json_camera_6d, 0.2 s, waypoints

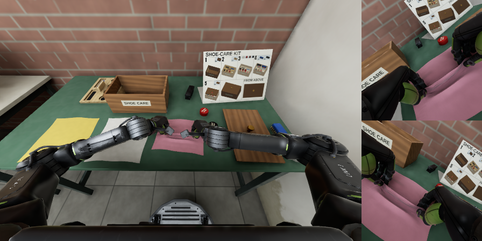R 67 73 601, -18 55 82, -1 -83 56, 0, tips 16 43 122, 22 57 125, 5 57 125, -13 53 122, -28 55 109. L -76 58 614, 16 58 80, -20 81 -55, 0, tips 16 -42 123, 20 -56 125, 4 -56 124, -13 -53 122, -27 -55 110. Base. Head 0 49. Camera 526, 0 -66 -75
{"right": {"position": [0.067, 0.073, 0.601], "rotation": [-0.983, -0.093, -0.157, -0.010, -0.832, 0.555], "gripper": 0.000, "thumb": [0.016, 0.043, 0.122], "index": [0.022, 0.057, 0.125], "middle": [0.005, 0.057, 0.125], "ring": [-0.013, 0.053, 0.122], "little": [-0.028, 0.055, 0.109]}, "left": {"position": [-0.076, 0.058, 0.614], "rotation": [0.967, 0.070, -0.243, -0.198, 0.808, -0.555], "gripper": 0.000, "thumb": [0.016, -0.042, 0.123], "index": [0.020, -0.056, 0.125], "middle": [0.004, -0.056, 0.124], "ring": [-0.013, -0.053, 0.122], "little": [-0.027, -0.055, 0.110]}, "base": [0.000, 0.000, 0.000], "head": [0.001, 0.852]}

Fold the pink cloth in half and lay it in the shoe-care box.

{"right": {"position": [0.067, 0.063, 0.591], "rotation": [-0.984, -0.099, -0.151, -0.002, -0.831, 0.556], "gripper": 0.000, "thumb": [0.017, 0.053, 0.118], "index": [0.020, 0.049, 0.122], "middle": [0.004, 0.055, 0.124], "ring": [-0.012, 0.053, 0.122], "little": [-0.028, 0.056, 0.109]}, "left": {"position": [-0.076, 0.049, 0.604], "rotation": [0.966, 0.064, -0.250, -0.197, 0.809, -0.554], "gripper": 0.000, "thumb": [0.017, -0.053, 0.118], "index": [0.020, -0.049, 0.122], "middle": [0.004, -0.054, 0.123], "ring": [-0.013, -0.052, 0.122], "little": [-0.027, -0.055, 0.110]}, "base": [0.000, 0.000, 0.000], "head": [0.001, 0.852]}
